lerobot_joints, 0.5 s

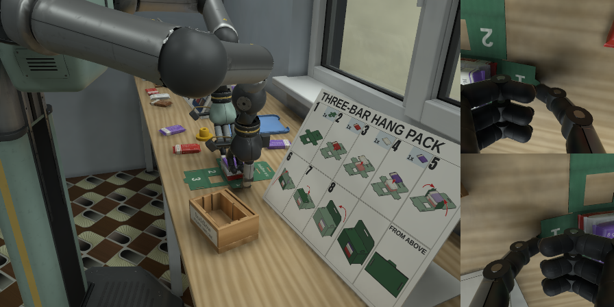R joints 80 31 -97 103 -73 -7 56, 471 -90 32, -3 14 -99, -24 96 14, 0, tips 0 -3 147, 23 11 108, 0 11 109, -23 11 108. L joints 87 35 -110 118 -64 -13 94, 420 104 30, 3 -14 -99, -25 96 -14, 0, tips 0 5 147, 23 -11 108, 0 -12 108, -23 -11 108. Torso joints 701. Base. Camera 428 -944 515, 1 90 -43, 100 -1 0
{"right_j1.pos": 79.7, "right_j2.pos": 31.4, "right_j3.pos": -97.3, "right_j4.pos": 103.0, "right_j5.pos": -72.6, "right_j6.pos": -7.2, "right_j7.pos": 55.7, "right_grip.pos": 0, "right_thumb_x.pos": 0.0, "right_thumb_y.pos": -2.8, "right_thumb_z.pos": 146.6, "right_index_x.pos": 23.0, "right_index_y.pos": 11.0, "right_index_z.pos": 108.1, "right_middle_x.pos": 0.0, "right_middle_y.pos": 11.3, "right_middle_z.pos": 108.5, "right_ring_x.pos": -23.0, "right_ring_y.pos": 11.2, "right_ring_z.pos": 108.3, "left_j1.pos": 87.0, "left_j2.pos": 35.1, "left_j3.pos": -109.8, "left_j4.pos": 117.9, "left_j5.pos": -63.6, "left_j6.pos": -12.9, "left_j7.pos": 94.2, "left_grip.pos": 0, "left_thumb_x.pos": 0.0, "left_thumb_y.pos": 5.1, "left_thumb_z.pos": 147.4, "left_index_x.pos": 23.0, "left_index_y.pos": -10.7, "left_index_z.pos": 108.3, "left_middle_x.pos": 0.0, "left_middle_y.pos": -11.6, "left_middle_z.pos": 108.0, "left_ring_x.pos": -23.0, "left_ring_y.pos": -11.3, "left_ring_z.pos": 108.2, "t1.pos": 701.1, "forward.pos": 0.0, "left.pos": 0.0, "turn_left.pos": 0.0}

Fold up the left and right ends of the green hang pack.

{"right_j1.pos": 80.0, "right_j2.pos": 33.0, "right_j3.pos": -94.3, "right_j4.pos": 105.0, "right_j5.pos": -71.4, "right_j6.pos": -3.7, "right_j7.pos": 55.5, "right_grip.pos": 0, "right_thumb_x.pos": 0.0, "right_thumb_y.pos": 6.9, "right_thumb_z.pos": 140.6, "right_index_x.pos": 23.0, "right_index_y.pos": 11.1, "right_index_z.pos": 108.1, "right_middle_x.pos": 0.0, "right_middle_y.pos": 11.2, "right_middle_z.pos": 108.6, "right_ring_x.pos": -23.0, "right_ring_y.pos": 11.3, "right_ring_z.pos": 108.2, "left_j1.pos": 87.7, "left_j2.pos": 37.8, "left_j3.pos": -106.9, "left_j4.pos": 120.5, "left_j5.pos": -61.1, "left_j6.pos": -12.2, "left_j7.pos": 93.5, "left_grip.pos": 0, "left_thumb_x.pos": 0.0, "left_thumb_y.pos": -5.6, "left_thumb_z.pos": 141.4, "left_index_x.pos": 23.0, "left_index_y.pos": -10.8, "left_index_z.pos": 108.2, "left_middle_x.pos": 0.0, "left_middle_y.pos": -11.4, "left_middle_z.pos": 107.9, "left_ring_x.pos": -23.0, "left_ring_y.pos": -10.7, "left_ring_z.pos": 108.5, "t1.pos": 700.8, "forward.pos": 0.0, "left.pos": 0.0, "turn_left.pos": 0.0}
